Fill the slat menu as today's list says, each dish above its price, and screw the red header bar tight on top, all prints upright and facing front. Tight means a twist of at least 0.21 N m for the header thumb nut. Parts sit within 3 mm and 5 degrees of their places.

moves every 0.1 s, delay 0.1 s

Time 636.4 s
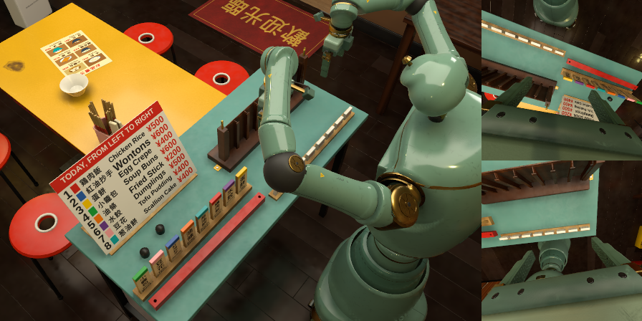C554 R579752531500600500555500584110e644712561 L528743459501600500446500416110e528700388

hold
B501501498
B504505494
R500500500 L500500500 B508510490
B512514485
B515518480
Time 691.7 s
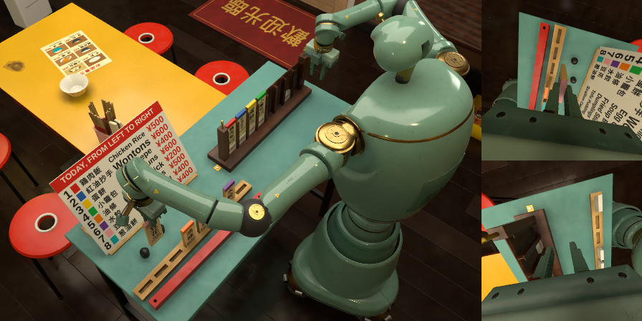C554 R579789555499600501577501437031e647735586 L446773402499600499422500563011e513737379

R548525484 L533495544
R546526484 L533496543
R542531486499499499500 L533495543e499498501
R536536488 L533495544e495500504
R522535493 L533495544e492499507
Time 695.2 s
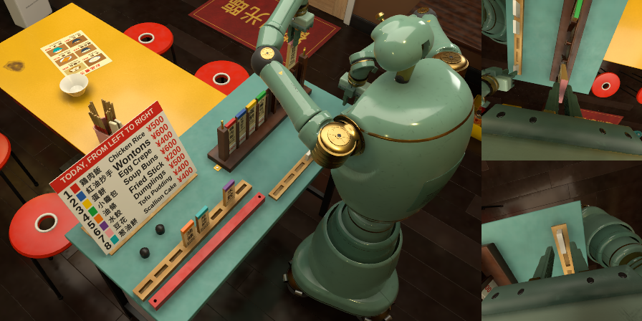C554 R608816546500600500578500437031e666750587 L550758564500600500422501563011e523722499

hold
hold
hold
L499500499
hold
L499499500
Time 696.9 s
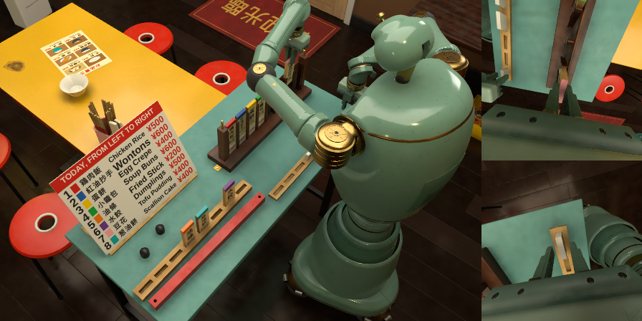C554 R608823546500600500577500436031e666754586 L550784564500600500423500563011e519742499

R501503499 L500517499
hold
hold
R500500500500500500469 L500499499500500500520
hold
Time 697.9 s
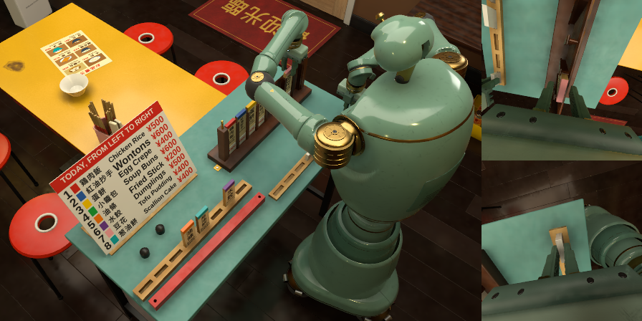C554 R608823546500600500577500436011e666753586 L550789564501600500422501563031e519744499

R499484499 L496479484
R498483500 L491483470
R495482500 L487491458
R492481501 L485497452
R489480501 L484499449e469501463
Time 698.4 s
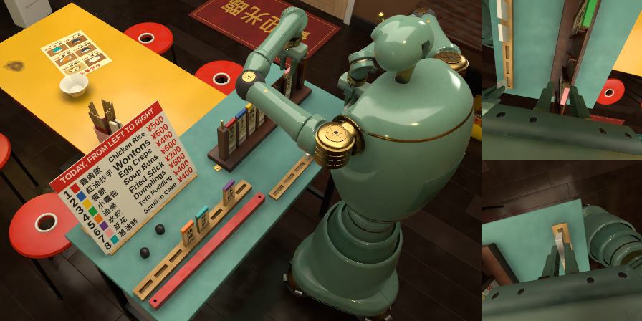C554 R606814546500600500577500436011e665748587 L546781549500600501422500563031e506738486

R486479500 L482500450
R478478497 L477501452
R469478495 L472500454
R462477494 L468500456
R459477493 L467500457
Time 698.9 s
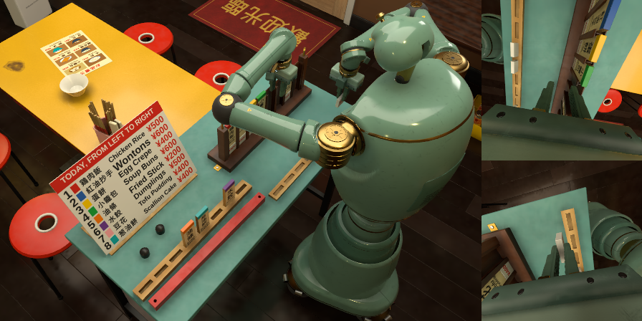C554 R594802545500600500577500436011e650742587 L533781523500600501422500563031e492739461

R458477493 L467500458e487505448
R458477493 L466500458e491506447
R458477493 L466500458
R458477493 L467500458
R459477493 L467500458
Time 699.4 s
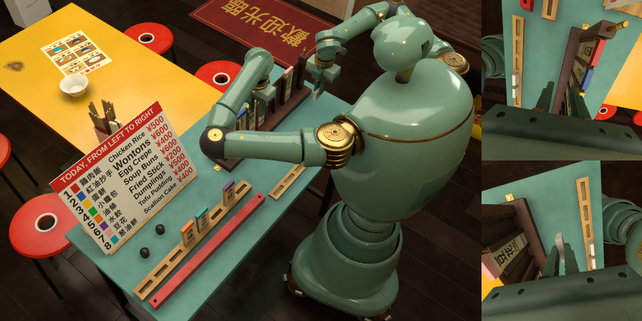C554 R570789541501600500577499436011e628733580 L515781500501600501422500563031e488741431

R459478493501499501500 L467500458
R457478495 L466500457
R456480497 L466500457
R455485502 L467500458
R456491507 L468500458
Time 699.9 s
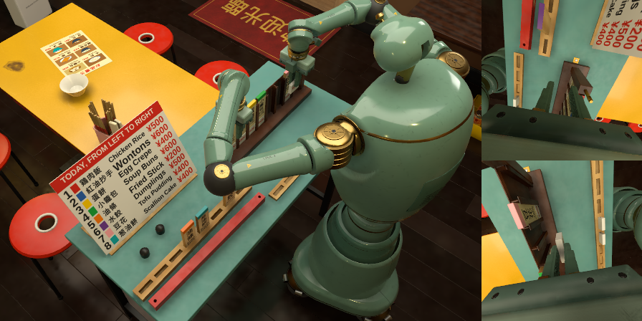C554 R546777537501600500578499437011e610725566 L496781477501600500423500563031e496739403

R463496510 L470503456
R472499511 L473505455
R485501508 L477508454
L479511453
R501500501 L481512453
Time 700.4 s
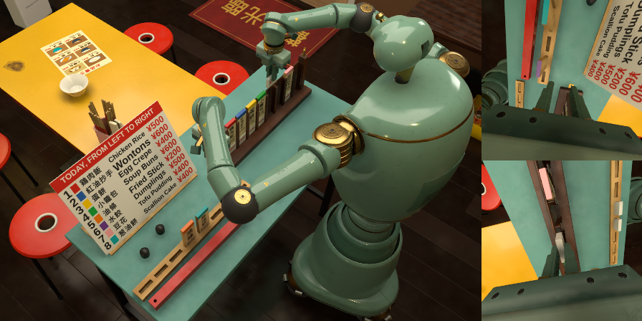C554 R531776541500600500578500437011e602725556 L481785452500600500422500563031e509734383

L482513453
L482513452e522499481
L482513453e520504483
Re500505501 L482513453
L482513454
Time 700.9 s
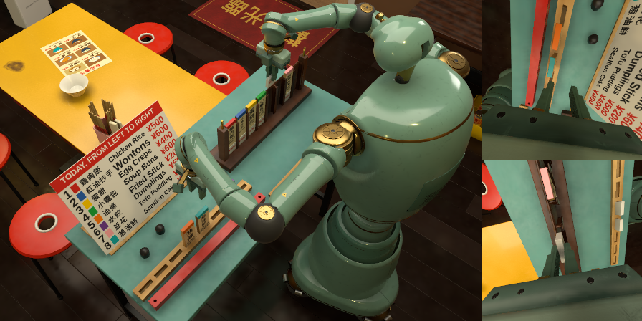C554 R531776541500600500578500437011e602725557 L471792426500600500423500563031e522734372

L485511461
L489508470
L494504484
hold
L500499500
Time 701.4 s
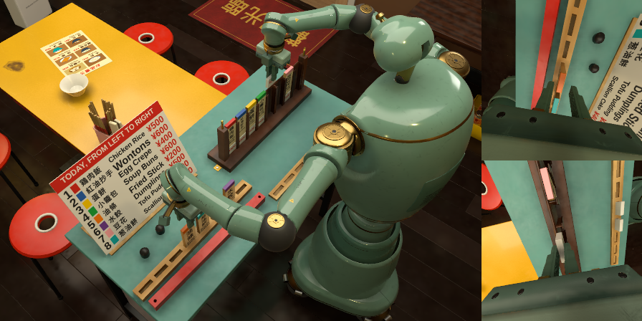C554 R531776541500600500578500437011e602726557 L464797410500600500423500563031e525735370

hold
R500501500 L501500500500499500500
R500510500 L501506500
R501519500 L502512500
R501521500 L502513500
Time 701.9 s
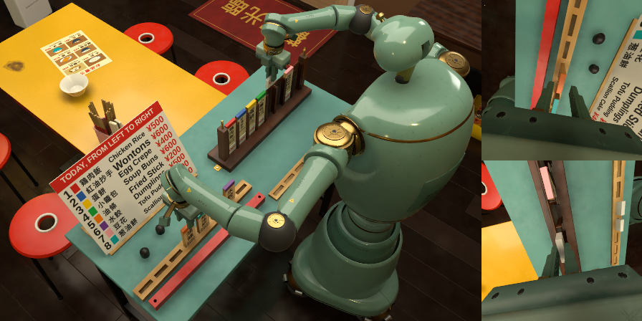C554 R531779541500600500578500437011e601729557 L465799410500600500422500563031e525735370

R501520500 L502512500
R500520500 L501512500
R500517500 L500510500
R501510500 L500505500
hold
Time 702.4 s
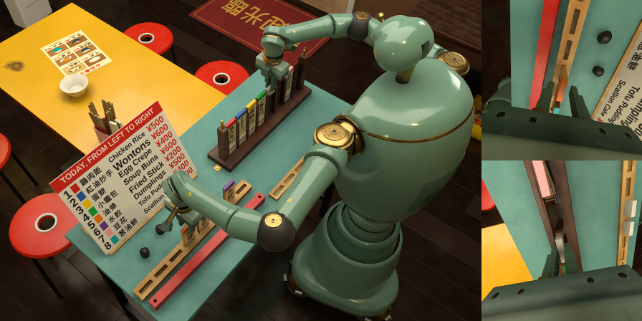C554 R531790542500600500577500437011e601734558 L465805410500600500422500563031e525736370

hold
R500499499500500500520 L500499500500500500469
hold
hold
R501500500
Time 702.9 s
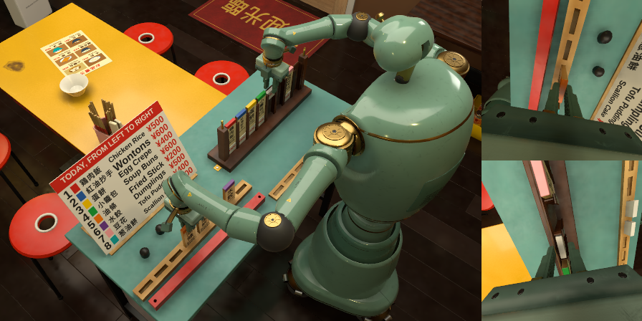C554 R531790541500600500577500437031e601734558 L465805410500600500422500563011e524736370

R501498500 L501498500
R500489500 L501488500e503501498
R502480498 L500476500e503499498
R510480488 L495464504e496494503
R519486476 L490455509e489492508
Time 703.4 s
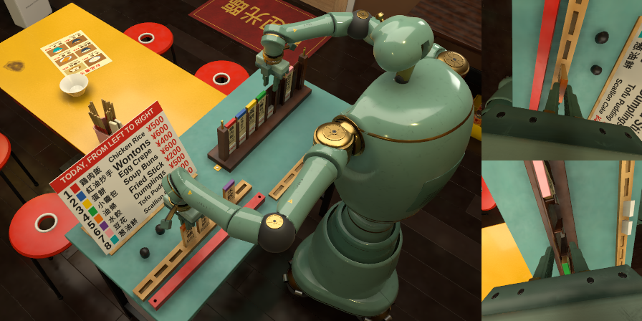C554 R532784540500600500577500437031e602730559 L464798410500600500422500563011e525735370

R525497468 L491452516e485492511
R529507462 L496453522
R531515460499500499500 L507461530
R531521461 L518472539
R530524463 L526483543
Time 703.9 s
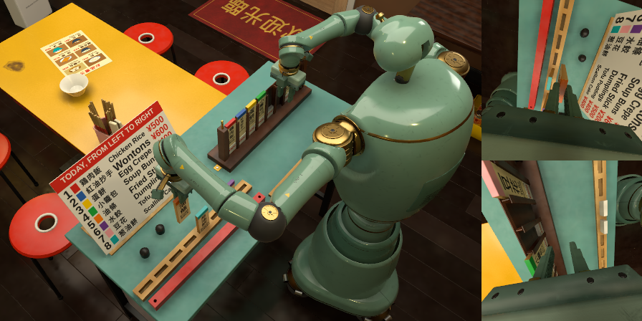C554 R547787521500600500578500437031e606734563 L464775422500600500422500562011e518730376

R529525464499500500500 L530490544e488501510
R529525464 L532493544
R529526464e495525494 L532493545
R525531469500500500500e495528492 L532494545
R521535474 L533494545
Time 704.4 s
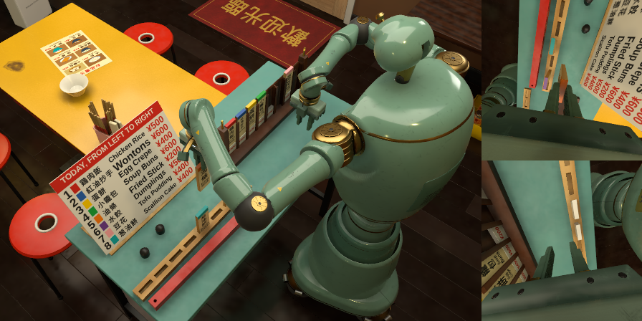C554 R563802502500600500577500437031e604747561 L480769447500600500422500562011e509731384

R513534484 L533493544
R506529493 L533493545
R502517498 L532494545e471521548
R501505500 L532494545e476508550
L533492545e481494551
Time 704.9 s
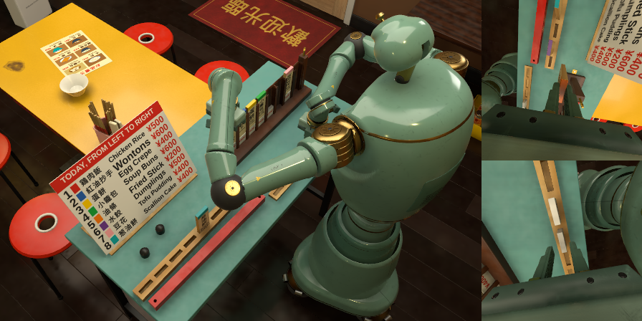C554 R567816497500600500577500437031e604755559 L498766471500600500422501562011e494739407

L533492544e486486549
L533493543e490483547
L532493543e495478548
L532493543e499477547
L533492543e503482551
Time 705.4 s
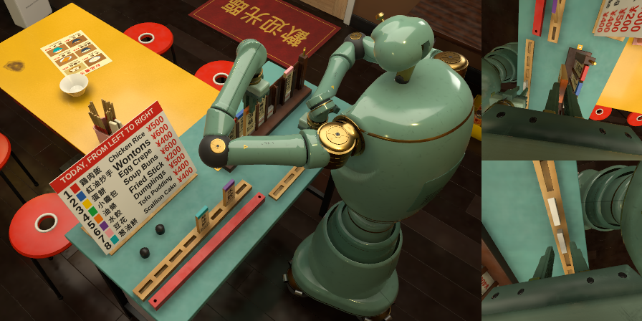C554 R567816497500600500577500437031e604754559 L515762495500600499422501562011e489728435

L532493543e506486550
L532494545e510488551
L531493545e514490550
L529493545e517493548
L519495548e519499546
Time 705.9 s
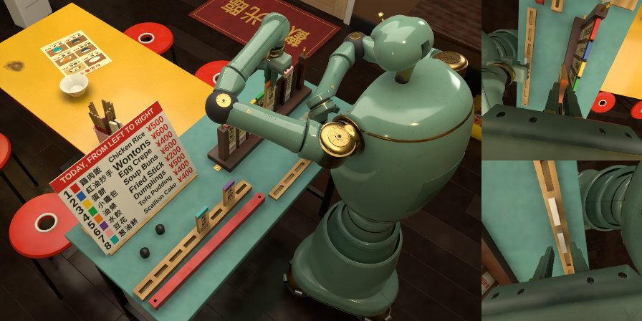C554 R567816497500600500577500437031e604754559 L532758520500600498422501563011e495721464

L507498550
L495501543
L489502531
L492501516
hold
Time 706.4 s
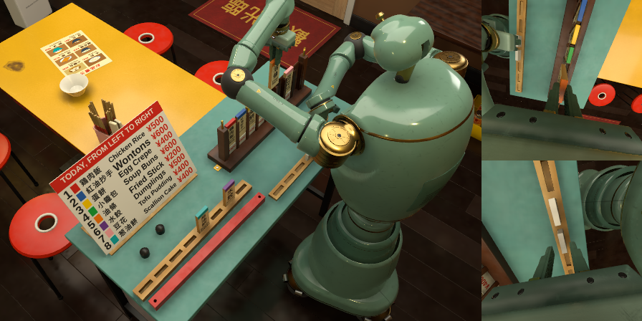C554 R567816497500600500577500437031e604755559 L533758541501600499422501563011e503722479

hold
hold
R501504500 L499513500
R501509499 L498526501
R500510499500501500500 L498531501500500500500
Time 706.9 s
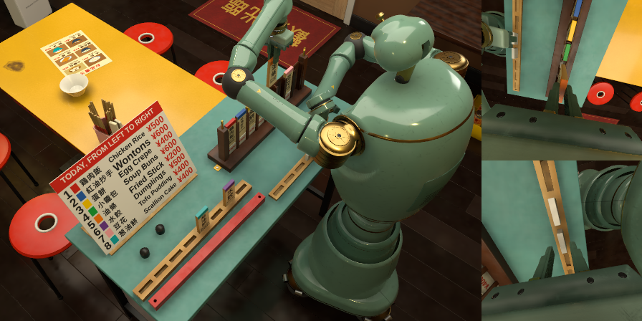C554 R568818496500600500577500437031e604756558 L532762542500600500422501563011e502727479

R500509499 L499532500
R501508499 L501539499e497532500
R501507500 L501547499500500501500e498539499
R500507500 L500544499
R500507500 L500533499
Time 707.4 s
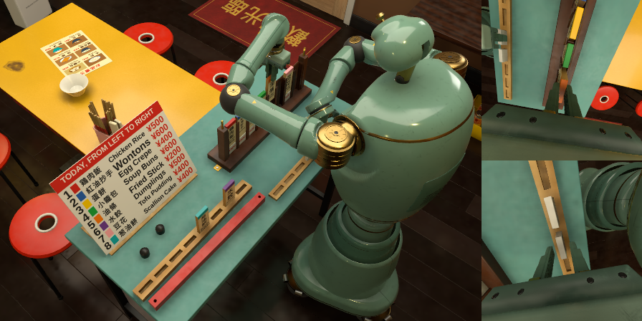C554 R567822496500600500577500436031e604759558 L532784542500600499422501563011e500744478

R501504499 L501516499
hold
L500500500
R500499500500500500469 L500500500500500500520
hold
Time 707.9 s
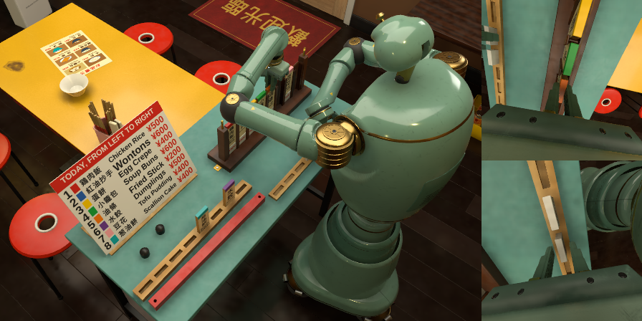C554 R567824496500600500577500436026e604759558 L532790542500600500422500563011e500747478

hold
hold
R501498500 L501497500
R501491500 L501489500
R501483500 L500480497
